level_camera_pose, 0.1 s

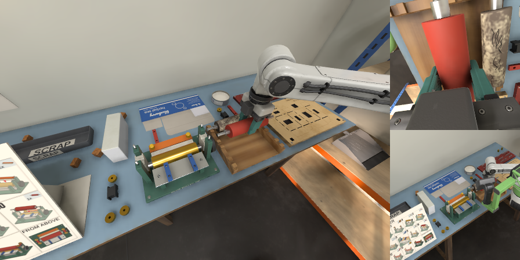R 198 368 333, 0 100 0, -38 0 92, 49. Base. Head -25 50. Camera 475, 0 76 64, 100 0 0
R550592333500600500462500592049 B500500500 E500500

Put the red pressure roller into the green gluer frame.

R544579331500600500462500592039
